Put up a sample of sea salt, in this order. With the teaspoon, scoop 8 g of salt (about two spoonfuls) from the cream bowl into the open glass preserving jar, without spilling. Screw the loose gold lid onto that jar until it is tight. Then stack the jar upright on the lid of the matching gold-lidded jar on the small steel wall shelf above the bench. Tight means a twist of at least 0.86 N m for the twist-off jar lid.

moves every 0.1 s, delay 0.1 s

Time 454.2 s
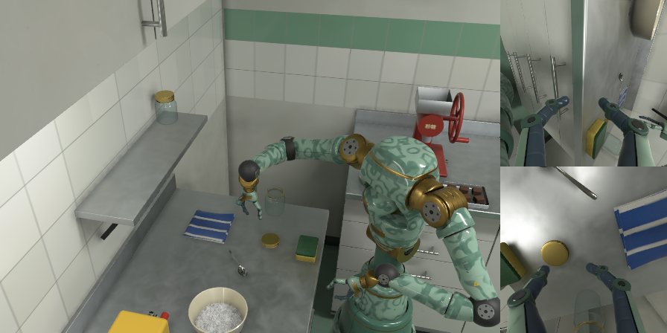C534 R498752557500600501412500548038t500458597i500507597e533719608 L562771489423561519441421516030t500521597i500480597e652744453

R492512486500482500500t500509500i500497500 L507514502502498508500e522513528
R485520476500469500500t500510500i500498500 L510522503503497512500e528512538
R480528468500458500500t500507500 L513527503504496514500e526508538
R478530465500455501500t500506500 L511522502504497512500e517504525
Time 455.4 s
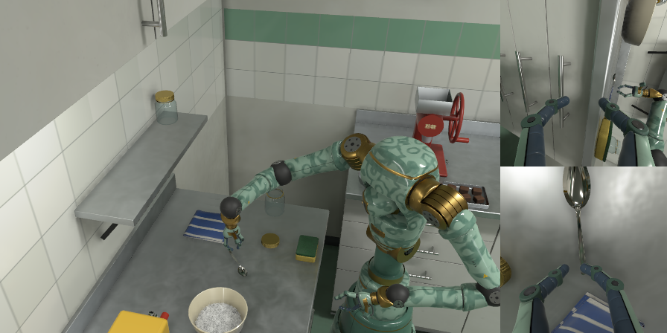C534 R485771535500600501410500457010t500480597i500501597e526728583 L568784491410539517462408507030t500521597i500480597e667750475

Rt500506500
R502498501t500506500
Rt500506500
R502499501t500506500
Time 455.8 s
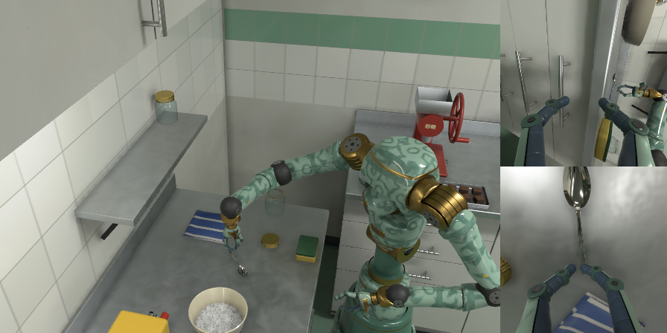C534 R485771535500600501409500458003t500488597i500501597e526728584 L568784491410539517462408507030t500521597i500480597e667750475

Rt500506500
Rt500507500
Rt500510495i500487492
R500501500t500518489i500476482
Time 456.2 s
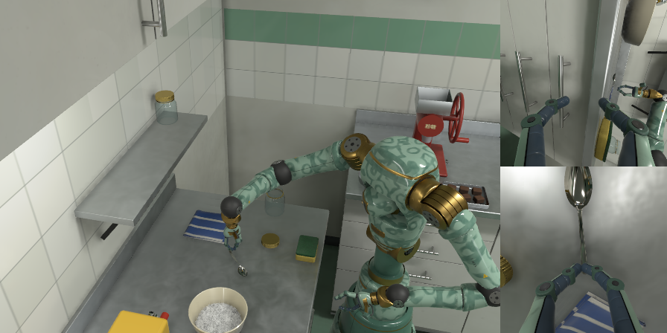C534 R485771536500600501409500458000t500494598i500503597e526728584 L568784491410539517462408507030t500521597i500480597e667750475

R500503499t500508495i500487493
R500504499t500504498i500494497
R500505499t500503498
R500505500i500494497
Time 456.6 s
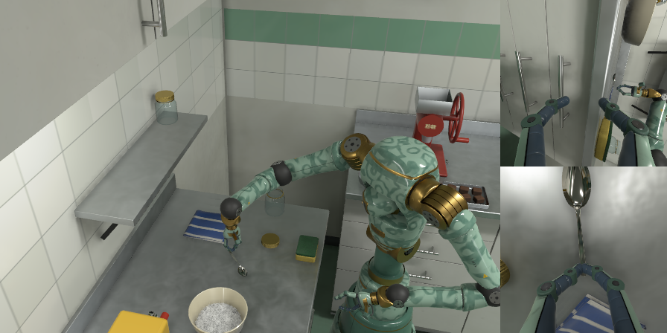C534 R485772535500600501409500458000t500495597i500502597e526728583 L568784491410539517462408507030t500521597i500480597e667750475

R500504500
R501504500t500504498i500494497
R501504500
R501504500
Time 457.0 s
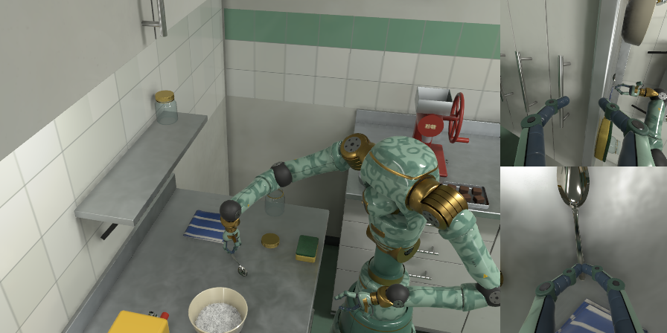C534 R485775535500600501409500458000t500495596i500502597e526729583 L568784491410539517462408507030t500521597i500480597e667750475

R501503500t500504498i500495497
R501503501
R501503501t500503498
R501503501
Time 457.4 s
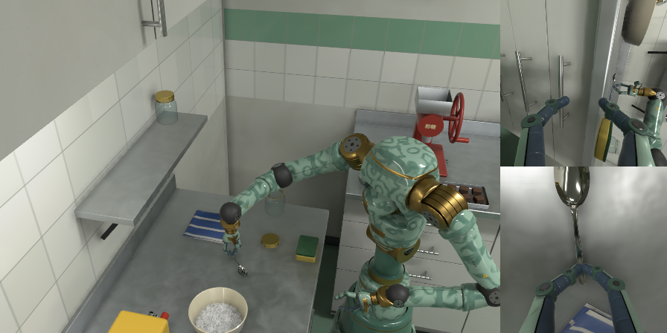C534 R485776535500600501409500458000t500495596i500502596e526730582 L568784491410539517462408507030t500521597i500480597e667750475

R501503500
R501502500
R501502500
R501499500t500517489i500477482
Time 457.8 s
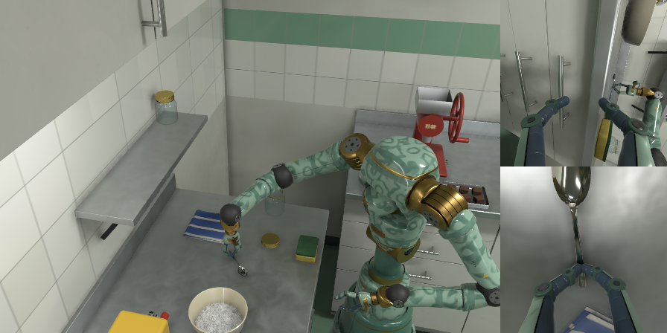C534 R485778535500600501409500458000t500494596i500502596e527730582 L568784491410539517462408507030t500521597i500480597e667750475

Rt500526477i500468461
Rt500528471i500468452
Rt500526472
Rt500523475
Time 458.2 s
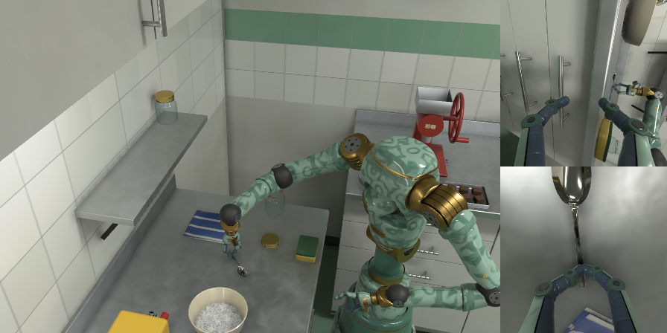C534 R484778535500600501409500458000t500498593i500501595e527730582 L568784491410539517461408507030t500521597i500480597e667751475

Rt500521477i500469453
Rt500517483i500471464
R502499501t500489503i500506503
Rt500488504i500507504
R502499501t500487504
Ri500503502
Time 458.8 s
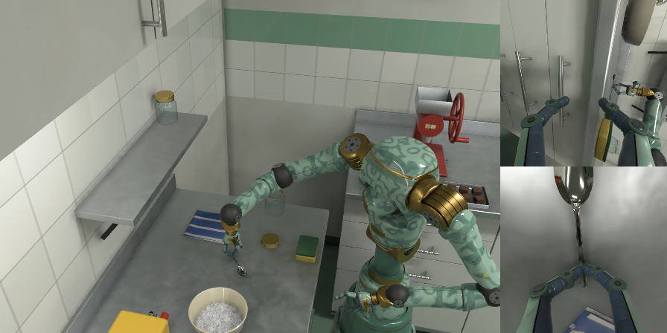C534 R485778535500600501409500458000t500492593i500503597e527730582 L568784491410539517462408507030t500521597i500480597e667750475

hold
Rt500495501i500499499
Rt500503499i500487493
Rt500511495i500478485
Rt500511496i500482489
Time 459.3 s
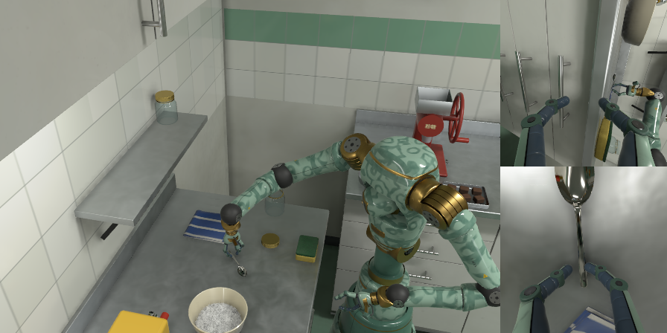C534 R485778535500600501409500458010t500483595i500504597e527730582 L568784491410539517462408507030t500521597i500480597e667750475

Rt500504499i500494497
Rt500497501i500504503
Rt500497501
hold
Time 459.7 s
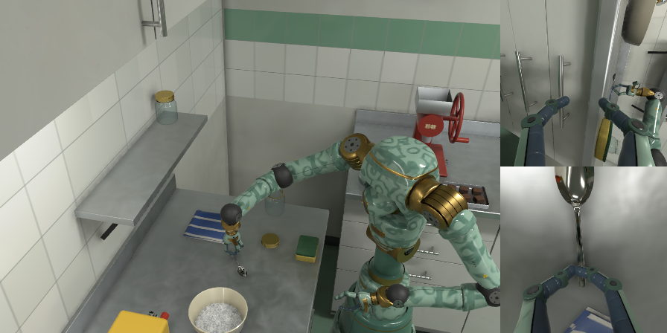C534 R485778535500600501409500458000t500487594i500496593e527730582 L568784491410539517462408507030t500521597i500480597e667750475

Rt500501500i500499499
Ri500498499
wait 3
Rt500500501
Rt500501501
hold
Ri500499500
Rt500501500
hold
Rt500502500i500498500
hold
R500499500
R499498499t500502499
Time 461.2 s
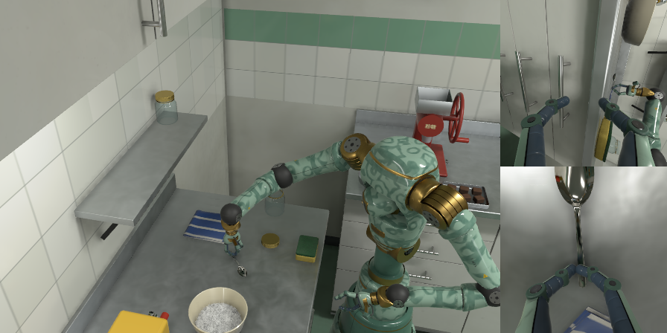C534 R485778535500600501409500458000t500488596i500497595e527730582 L568784491410539517462408507030t500521597i500480597e667750475

R498498499
R498499499
hold
R500501500
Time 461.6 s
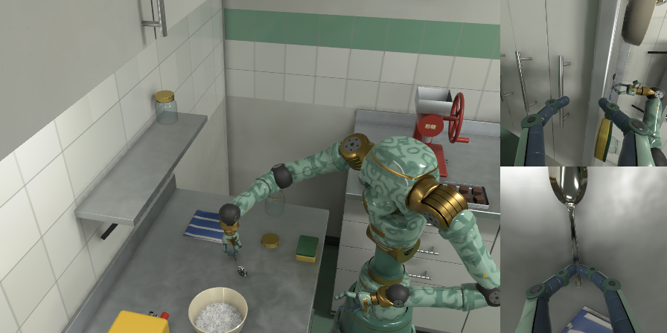C534 R484777535500600501409500458000t500488595i500497595e526730581 L568784491410539517462408507030t500521597i500480597e667750475

R501502500t500502500
hold
R501500500
hold
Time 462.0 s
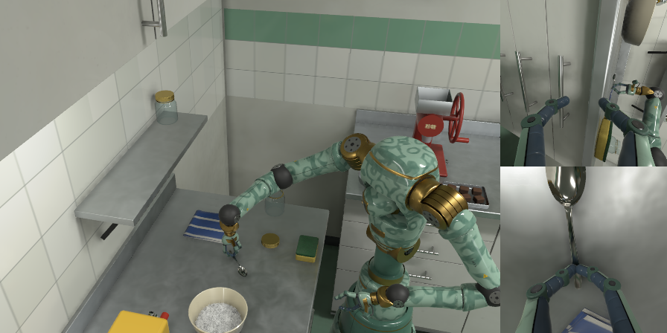C534 R484778535500600501409500458000t500488596i500497595e526730581 L568784491410539517462408507030t500521597i500480597e667750475

Rt500502499
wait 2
R503500501499502500500
R505500502499505500500
R508501504500510500500i500496499
R512501505500514501500
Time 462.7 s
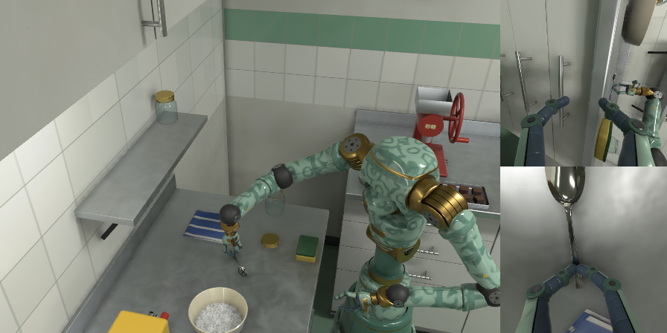C534 R484778535500600500408500461000t500488595i500497595e527730582 L568784491410539517462408507030t500521597i500480597e667750475

R514500506499517501500
R515501505499518500500i500496498
R515501504500518500500
R515501503500518500500
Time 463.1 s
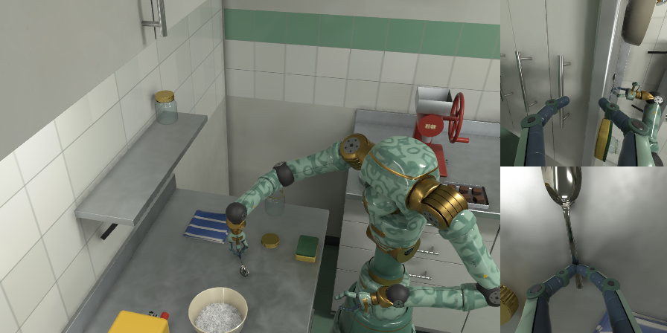C534 R489778537499600499401499483000t500488595i500497596e529731587 L568784491410539517462408507030t500521597i500480597e667750475

R515501502500518500500
R516500501500518499500
R516500500500518499500
R515501499500518500500
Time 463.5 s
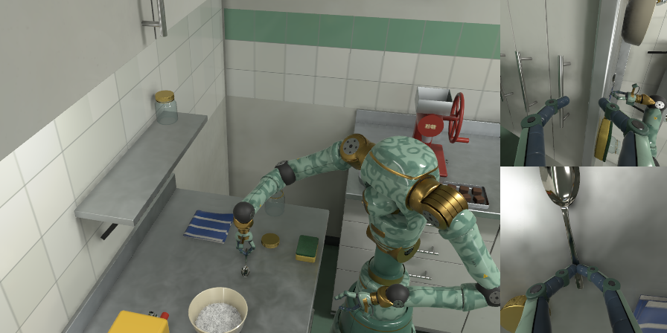C534 R495778538500600499400500509000t500488595i500497595e530733591 L568784491410539517462408507030t500521597i500480597e667750475

R515501498500518500500
R515501497500518500500
R515501496501518500500
R515501495500519500500
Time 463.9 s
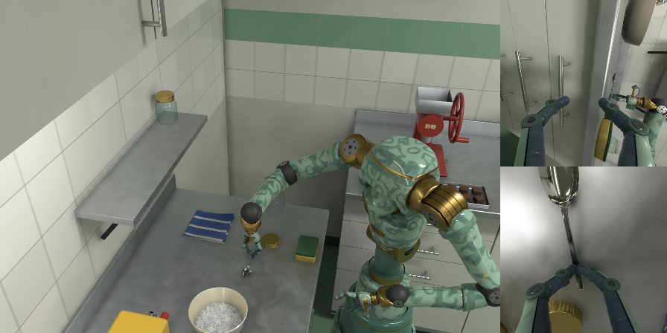C534 R501778537500600499406500535000t500488595i500497595e532734592 L568784491410539517462408507030t500521597i500480597e667750475

R514501494500519500500
R514500493500518500500
R514501492500518500500
R513501491500518500500
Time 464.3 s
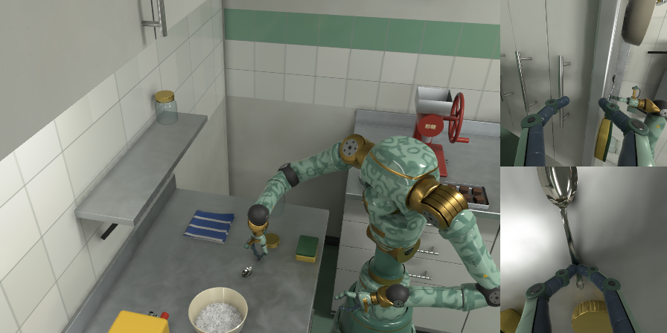C534 R507778535499600500419500559000t500488595i500497595e534737592 L568784491410539517462408507030t500521597i500480597e667751475

R513501489500518500500
R514501486500518500500
R515501484500518500500
R514501483500518500500
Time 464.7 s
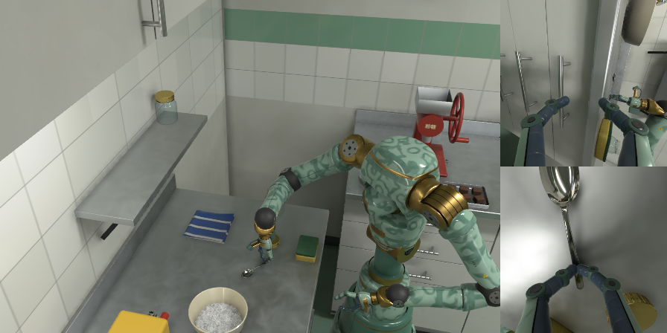C534 R512778530499600500438500578000t500489595i500497595e535740589 L568784491410539517462408507030t500521597i500480597e667751475

R513501482500518500500
R511501481500518500500
R510501481500518500500
R509501480500518500500
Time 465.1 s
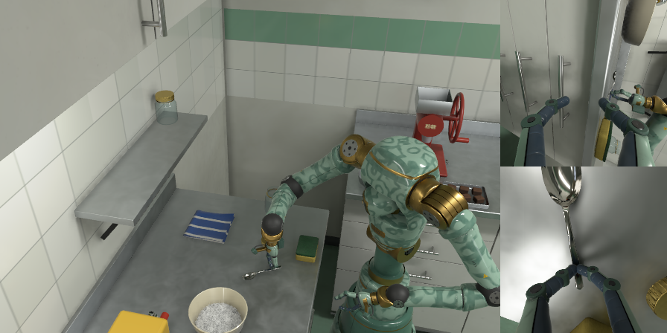C534 R517778523499600500461500592000t500489595i500497595e536744582 L568784491410539517462408507030t500521597i500480597e667751475

R507501480501518500500
R506501479501518500500
R504501479500518500500
R503501479500518500500
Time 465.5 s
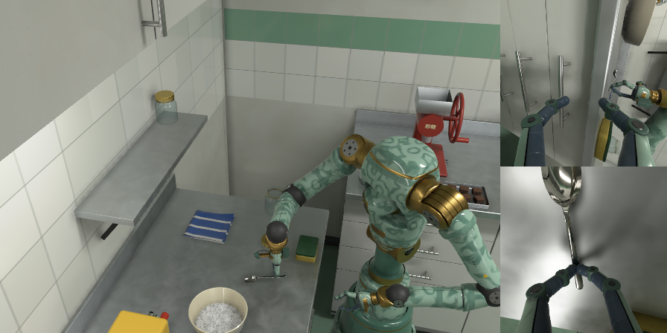C534 R520778514499600501487499599000t500489595i500497595e537746574 L568784491410539517462408507030t500521597i500480597e667751475

R501501479500518500500
R500501480500518500500
R500501483500515500500
R500501488500510500500
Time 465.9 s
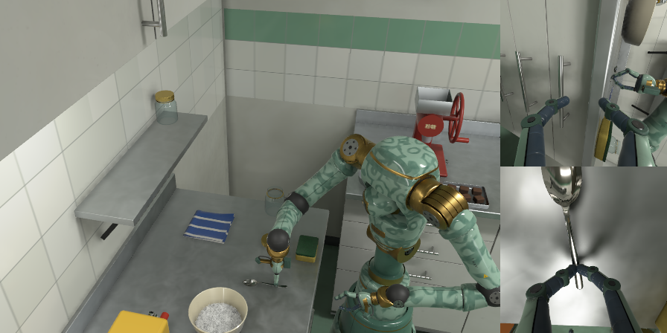C534 R521778505500600500513500599000t500489595i500497595e539747564 L568784491410539517462408507030t500521597i500480597e667751475

R500501494500506500500
R500501498
hold
hold
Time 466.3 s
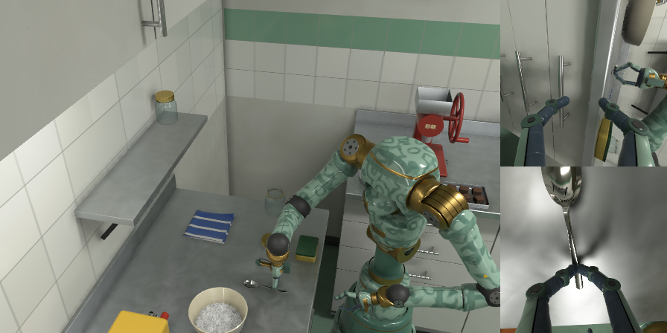C534 R521778502500600500524500597000t500489595i500497595e539747561 L568784491410539517462408507030t500521597i500480597e667751475

hold
R503500500
R506500499
R512501498
R518500497
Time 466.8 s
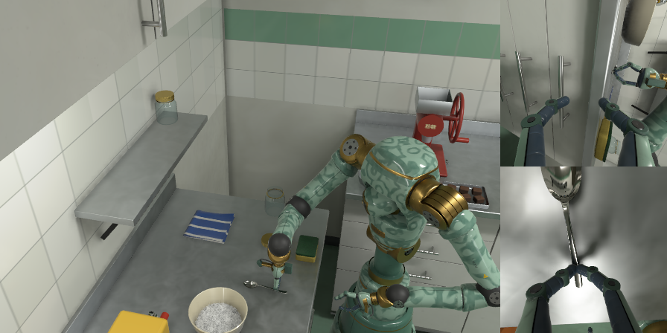C534 R522778501500600500524500597000t500488595i500497595e540748561 L568784491410539517462408507030t500521597i500480597e667751475

R521500496
R522500495
R523500495
R523500496
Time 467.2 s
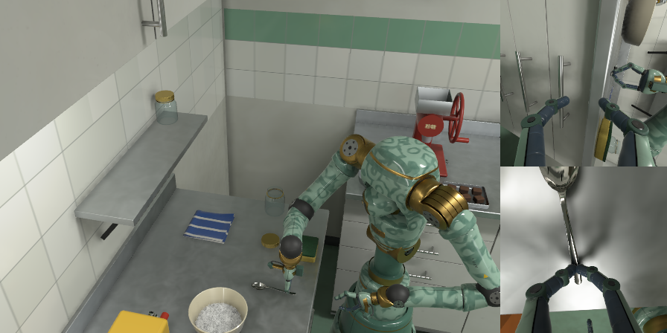C534 R531779499500600500523500597000t500488595i500497595e542750560 L568784491410539517462408507030t500521597i500480597e667750475

R523500496
R523500496
R522500495
R521500496
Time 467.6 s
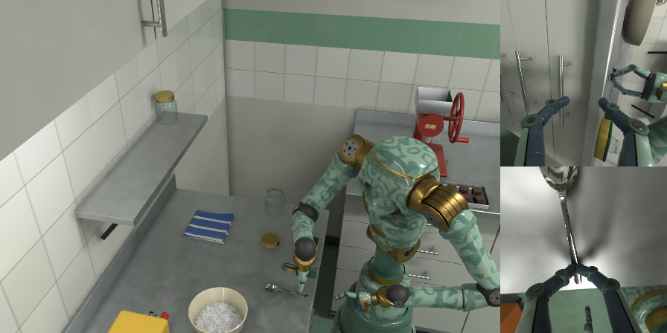C534 R541779497500600500523500597000t500488595i500497595e546752558 L568784491410539517462408507030t500521597i500480597e667750475

R517501497
R512500498
R507500500
hold
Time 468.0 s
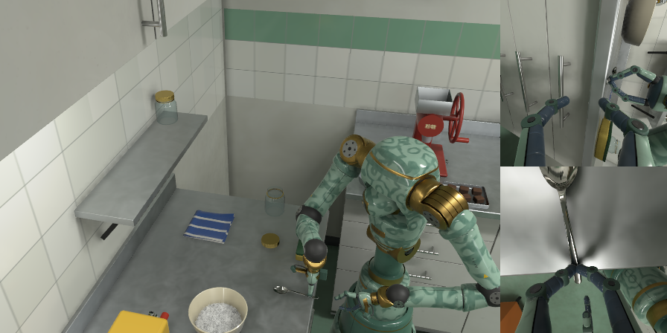C534 R547779496500600501523500597000t500488595i500497595e548754556 L568784491410539517462408507030t500521597i500480597e667750475

hold
R501500500 L498498501
R503500500e497498500 L495497501
R505500500e495497500 L492496501500501500500
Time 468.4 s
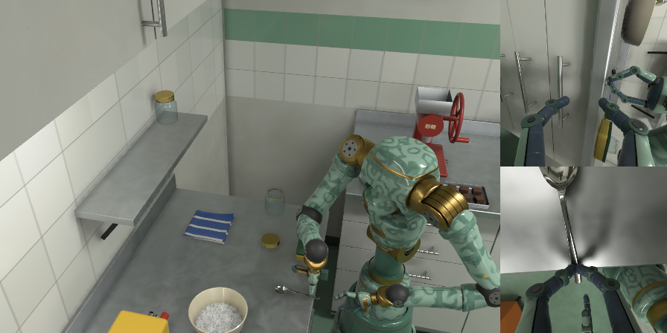C534 R548779496500600501523500597000t500488595i500497595e549754556 L567784491410539517462408507030t500521597i500480597e667751475

R505501500e496497500 L490495501e491506500
R505501500e496497500 L488494501500501500500e490507502
R504500501e496497500 L488494501e489506501
R502500501 L491496501500501500500e491505501
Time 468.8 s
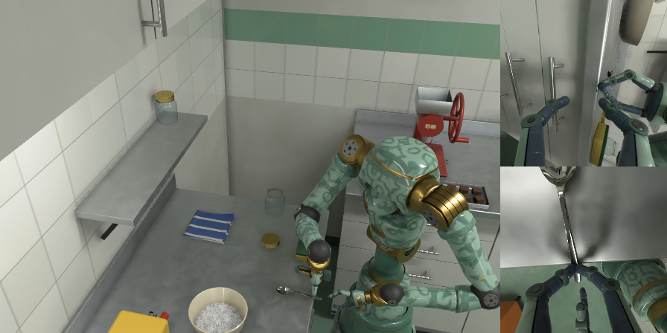C534 R549779496500600501523500597000t500488595i500497595e547753556 L563782491410539518462408507030t500521597i500480597e663753474

L494497501e494504501
L497498501e496502501
Le498501500
hold
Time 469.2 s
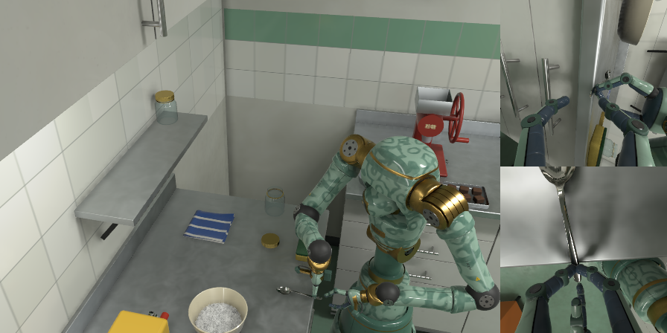C534 R550779496500600501523500597000t500488595i500497595e546752556 L560781491410539519462408508030t500521597i500480597e661755475

hold
R500492501t500506498i500492495e493494499
R499482501t500515494i500482486e486488498
R497473502t500515493i500483485e481482496 L499500501
R495466504t500516492i500483485e477477497 L498500502e497504504
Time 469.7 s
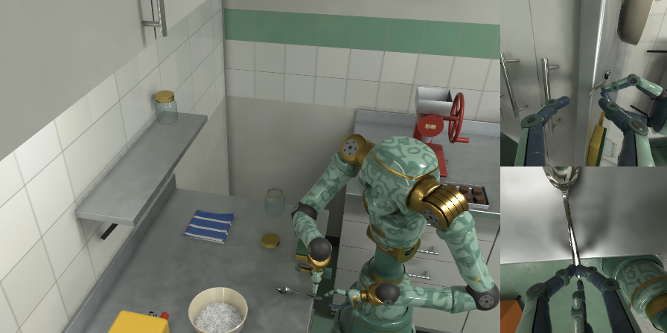C534 R549775496500600500523500597000t500489595i500495594e544750556 L560781491410539519462408508030t500521597i500480597e661755475

R494470505t500516491i500482484e479478499 L496499502e496505506
R496484504t500517491i500481484e488488500
Rt500518490i500481482
R501499501t500519489i500480481
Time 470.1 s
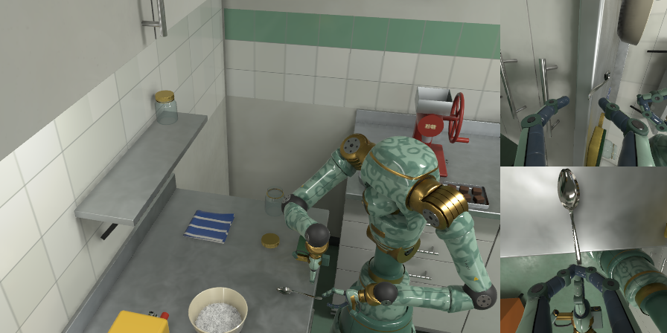C534 R547765497500600501523500597000t500489595i500495593e536742555 L559781491410539519462408508030t500521597i500480597e660756476

Rt500516491i500483484
R498493505500502500500t500509496i500491493e495495503 L498499502
R494485510500506500500t500487504i500519507e489488507 L495499503
R489475516500510500500t500466503i500549506e482479512 L492499503e492507508
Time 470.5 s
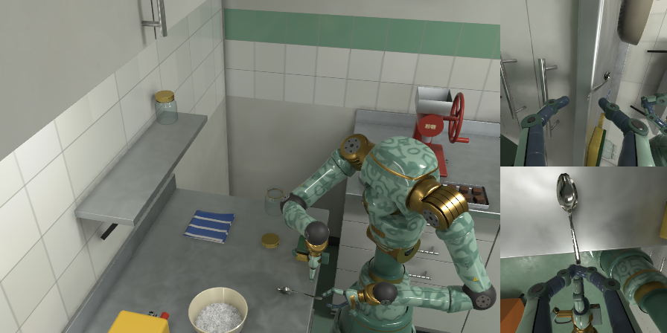C534 R546763498500600501526499597000t500489595i500496594e535741555 L558781491410539519462408508030t500521597i500480597e659756477

R486466520499513500500t500462501i500554503e477470516 L490499504e490509511
R487466520499513500500e479469517 L490499505e490508510
R490473516500511500500t500488497e485474514 L492499504e491506508
R494484510500507500500i500506497e492485508 L495499502
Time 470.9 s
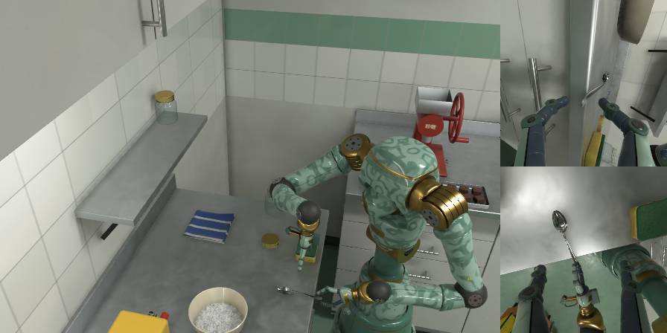C534 R541750505500600500542500591083t500452598i500547599e526730562 L554781492410539519462408508030t500521597i500480597e656759480

R498493504e497494503
Ri500500499e499498500
Rt500501500i500501499
Ri500502498 Lt500497499i500502500
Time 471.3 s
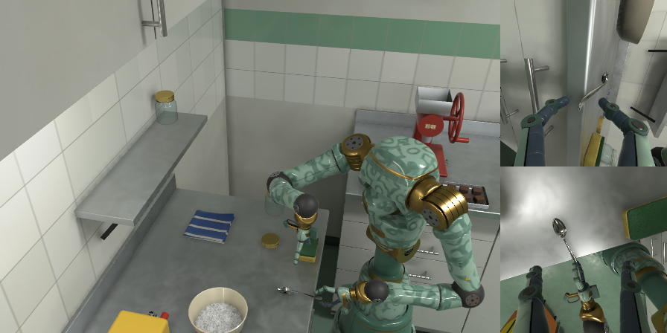C534 R539747507500600500546500589083t500450597i500547599e524726564 L553781493410539519462408508030t500521597i500480597e654760482

Lt500494499i500505500
Ri500503498 Lt500495500
Ri500503498 Lt500496500i500505500
Ri500503498 Lt500496500i500504500
Ri500503498 Lt500495500i500504500
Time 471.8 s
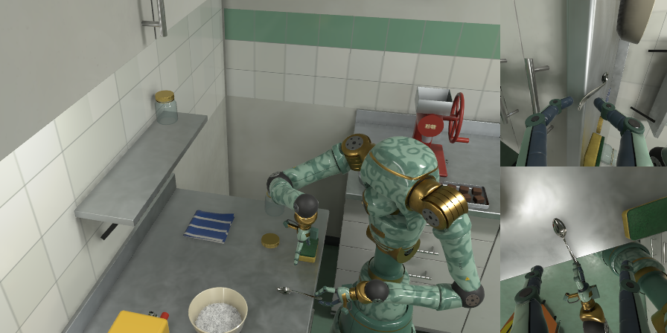C534 R539747507500600500546500589083t500451597i500546599e524726564 L553781493410539519462408508020t500516596i500485597e655760482

Ri500503498 Lt500495500i500504500
Ri500503498 Lt500496500i500505500
Ri500503498 Lt500495500
Ri500504498 Lt500495500i500505500
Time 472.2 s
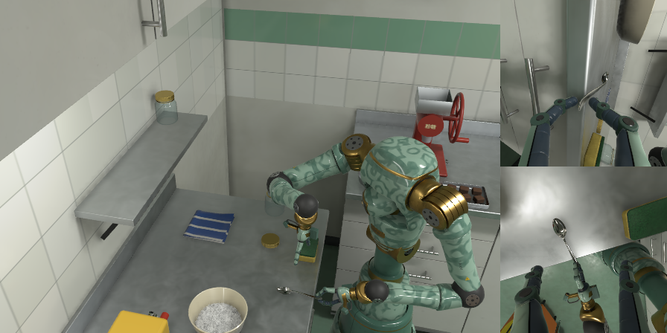C534 R539747507500600500546500589083t500451597i500546599e524726564 L553781493410539519462408508010t500510596i500489597e655760482

Lt500495500i500505500
Lt500495500i500505500
Lt500497500i500502500
Lt500496498i500507497
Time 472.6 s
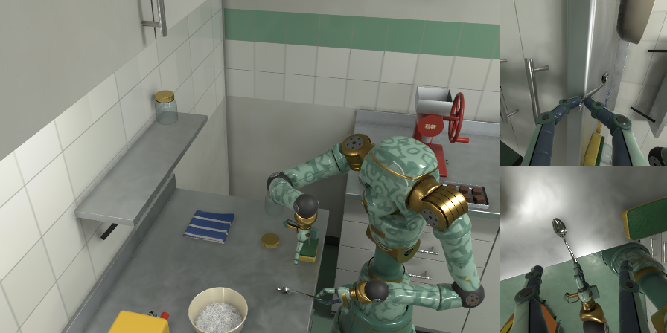C534 R539747507500600500546500589083t500451597i500546599e524726564 L553781493410539519462408508001t500505597i500493597e655760482

Lt500492495i500513493
Lt500490493i500517490
Ri500503498
Ri500503498 Lt500490495
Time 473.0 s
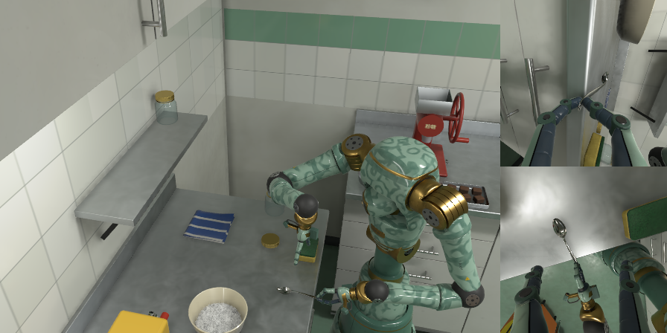C534 R539747507500600500546500589083t500451597i500546599e524726564 L553781493410539519462408508000t500504595i500494596e655760482

Ri500503498
Ri500503498
Ri500503498
Ri500504498
R500499505e498496505 L501496501
R499499512e495490514 L500492501
R497498524e493482528 L500484501
R495496537e493475542 L499476501
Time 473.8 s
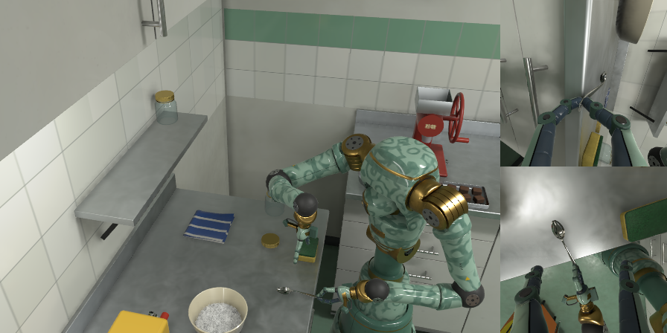C534 R539747509500600500546500589083t500451597i500546599e523724566 L553779493410539519462408508000t500504596i500495596e655760482

R494495546e497470552 L498470501
R493496550e505474556 L497468500
R492496551i500503498 L495467496499499500500
R492496550i500503498 L491467490
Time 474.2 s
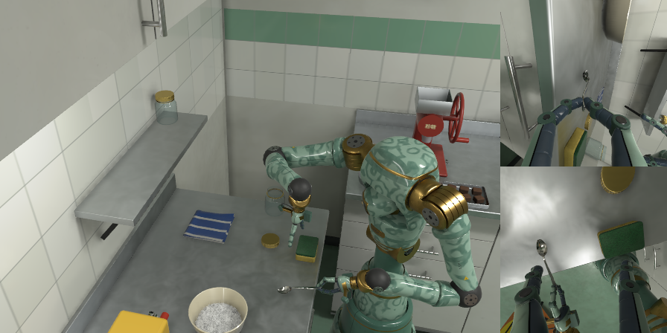C534 R535746527500600500546500589083t500451597i500546599e522713587 L552768493410539519462408508000t500504596i500495596e653761482

R493495550i500503498 L485468482500498499500t500489494i500514493
R493495550i500503498 L480468475500497498500
R493495550i500504498 L477467471499496497500
R493496550 L477467470499496497500
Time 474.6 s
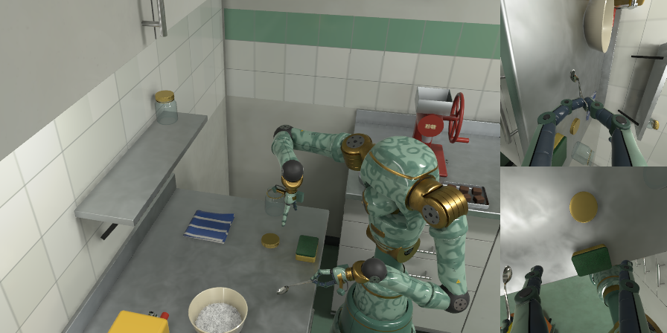C534 R531744549500600499546501589083t500451597i500546599e532706612 L545754485410541516460409507000t500505596i500496595e642762477

R493497548 L477468470500496498500
R494498545 L477468470500496498500t500488493i500513494
R494500542 L476470473499497496500
R495502539 L475475477499497494500
